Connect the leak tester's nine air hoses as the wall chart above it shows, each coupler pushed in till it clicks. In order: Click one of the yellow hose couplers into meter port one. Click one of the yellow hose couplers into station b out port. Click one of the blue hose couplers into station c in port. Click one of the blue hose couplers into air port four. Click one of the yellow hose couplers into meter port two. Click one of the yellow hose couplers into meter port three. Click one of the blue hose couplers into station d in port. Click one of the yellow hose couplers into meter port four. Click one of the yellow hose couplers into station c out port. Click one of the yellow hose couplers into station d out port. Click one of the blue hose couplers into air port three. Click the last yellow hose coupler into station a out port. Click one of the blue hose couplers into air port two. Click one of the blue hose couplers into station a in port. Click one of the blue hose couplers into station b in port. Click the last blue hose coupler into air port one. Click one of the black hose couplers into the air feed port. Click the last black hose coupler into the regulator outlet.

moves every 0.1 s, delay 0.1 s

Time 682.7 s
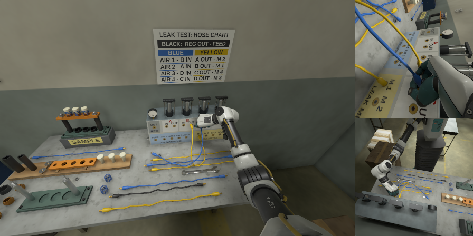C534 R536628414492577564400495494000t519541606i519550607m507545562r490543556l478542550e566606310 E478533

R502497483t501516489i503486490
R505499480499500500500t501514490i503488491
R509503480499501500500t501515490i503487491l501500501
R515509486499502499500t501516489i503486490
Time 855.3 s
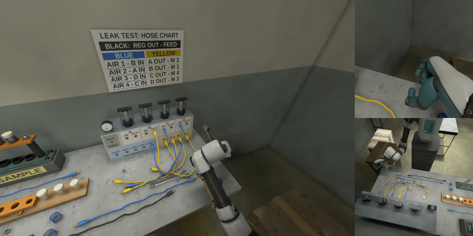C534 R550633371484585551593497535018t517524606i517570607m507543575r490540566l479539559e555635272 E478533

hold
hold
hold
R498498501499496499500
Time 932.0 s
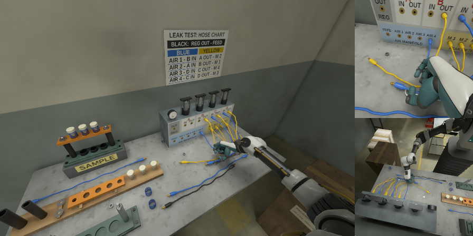C534 R556652374450585483467500595009t517530605i518563605m506544573r490540565l479539559e603599282 E478533

R481519491501503496500t500497501i500500501m500500501r500500501l500500501
R483518492501502497500t501504499i501494499m500500498r500501499l500501499
R488516495501501498500t500493503i499506503m500500502r500500502l500500501
R493513497
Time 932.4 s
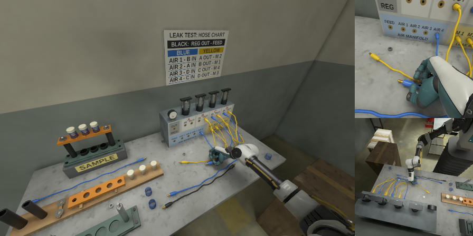C534 R550660372453587485471500596004t518533604i519559605m506544572r490540565l478540558e599607278 E478533

R496509499m500500502
R498506499
R499503499
hold
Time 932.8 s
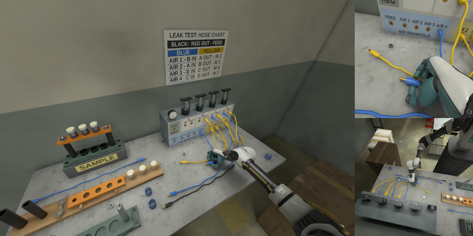C534 R549664371454588486471500596012t518527606i518566607m506544574r490540565l478539559e596611277 E478533

hold
Rt500505500i500495500
hold
hold
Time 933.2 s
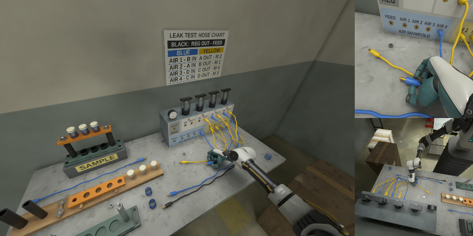C534 R549664372454588486471500596009t518530607i518563608m506544574r490540565l478539559e595611277 E478533

Rt500498499i501495500
hold
Rt500498500i501495500
Ri500499500
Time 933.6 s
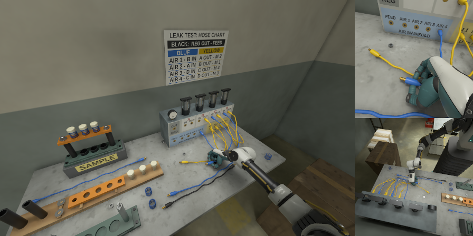C534 R549664372454588486471500596007t518529606i519558608m506544574r490540565l478539559e595611277 E478533

Rt501511496i502491495m500500498r500501499l501500499
Rt502521490i503482488m500500497r500501498l501500497
Rt503527484i505477482m500500497r500500497
Rt503526484i504476482m500500497r500500497l501500497
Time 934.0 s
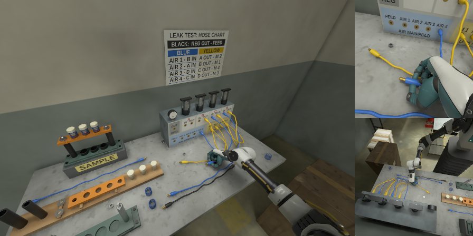C534 R549664371454588486471500596004t518532606i520557607m506544572r490541563l479539558e595611277 E478533

Rt503526483m500500497r500500497
Ri506475481m500500497r500500497l501501498
Rt503526482i506474480m500500497l500500498
Rm500500497r500501497l500500498
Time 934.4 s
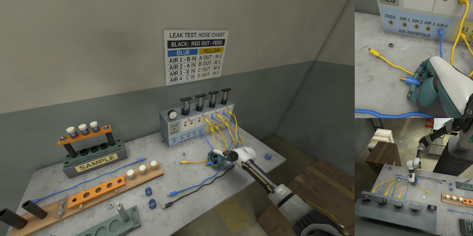C534 R549664371454588486471500596002t518534606i518558609m506544568r490541560l479540555e595611277 E478533

hold
R499497500t503526482m500500497r500501497l500501498
R499494500
R499488500500501500500
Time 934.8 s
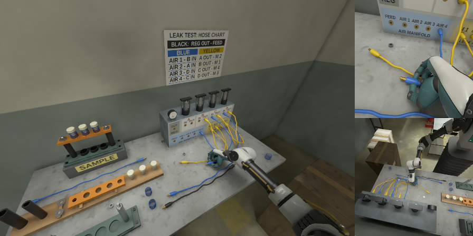C534 R549664371454588486471500596002t518534607i518558609m506544565r490542557l479540552e596611277 E478533

R499480500500503500500m500501498r499501499l500501499
R499472502500509500500
R498465504501516501500
R497461505501522501500
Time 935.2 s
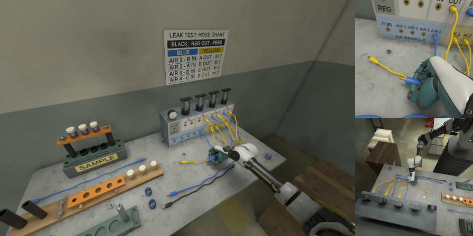C534 R549656372453588490479500598003t517534607i518558609m506545562r490542556l478541551e599607276 E478533

R497460505501525501500
R496459506501528502500
R496458507501529502500
R496457509502530501500
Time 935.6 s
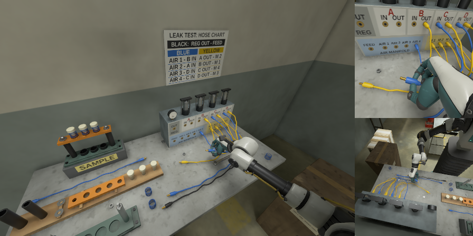C534 R548640375451587509515498599003t517534607i518558609m506545562r490543556l478541551e605601274 E478533

R496459511502529501500
R495461516502530501500
R494466521501529501500
R491472526501529501500
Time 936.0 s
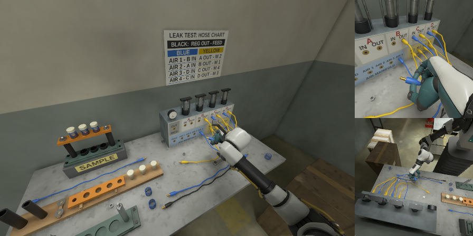C534 R547624382458585531553496585003t517534607i518558609m506545562r490543556l478541551e594612278 E478533

R490479530501529500500
R488489532500527500500
R488500533500525499500
R488512529500520499500
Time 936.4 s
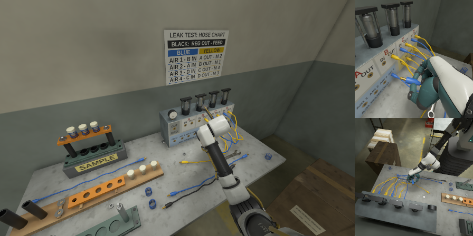C534 R545617394471584545581496558003t517534607i518558609m506545562r490543556l478541551e558625292 E478533

R489526522501512499500
R491536515501505499500
R493544511500502500500
R493545510
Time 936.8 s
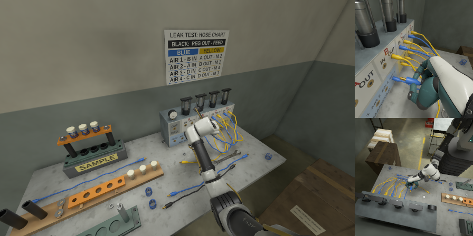C534 R542628403480584550589494545003t517534607i518558609m506545562r490543556l478541551e542624296 E478533

R493545510500500500500
R492541510
R492535511
R492529512
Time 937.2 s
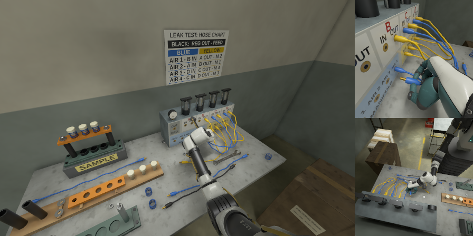C534 R539646408480585549589495545003t517534607i518558609m506545562r490543556l478541551e539626294 E478533

R492519513
R492511511
R494504509
R497501505
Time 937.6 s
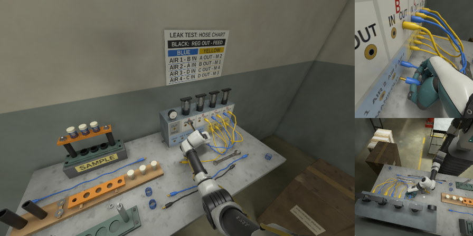C534 R536654413480584549589495545003t517534607i518558609m506545562r490543556l478541551e535623297 E478533

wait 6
R500498498
hold
hold
hold
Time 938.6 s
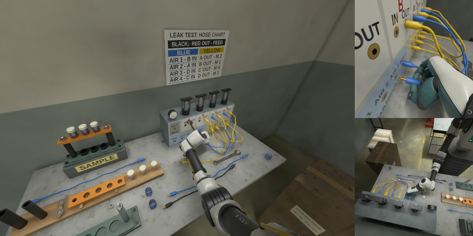C534 R536655414480584550589495545003t517534607i518558609m506545562r490543556l478541551e534622299 E478533

R498498502
R497498506
R495498508
R494497508500501500500
R494497506499503500500
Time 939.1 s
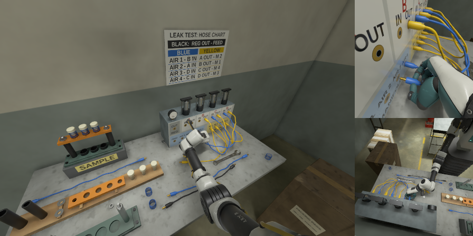C534 R535655416480584550589495545003t517534607i518558609m506545562r490543556l478541551e533620301 E478533

R494495504499505500500
hold
R496496501
hold
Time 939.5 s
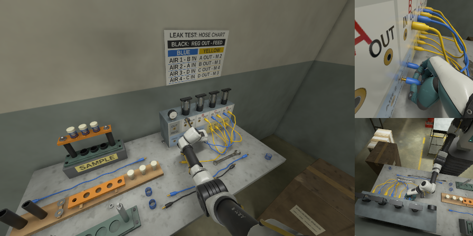C534 R534654418482585549591495541002t516534607i518558609m506545562r490543556l478541551e530617304 E478533

R497497501501500500500
hold
hold
R496496502501500500500
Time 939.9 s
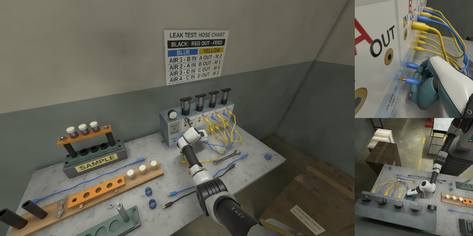C534 R534655418483585550591495541002t516534607i518558609m506545562r490543556l478541551e530617304 E478533

R494495504502500500500
R491495507
R489495509
R488494510
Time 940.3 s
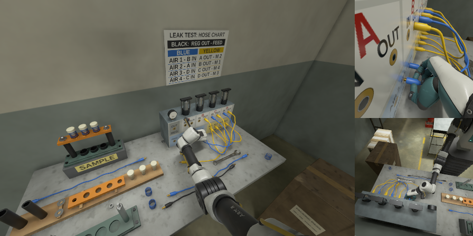C534 R533654420483585550591494540002t515535606i518558609m506545562r490543556l478541551e529616305 E478533

R487495511
R488496510
R489496508501499501500
R489496507
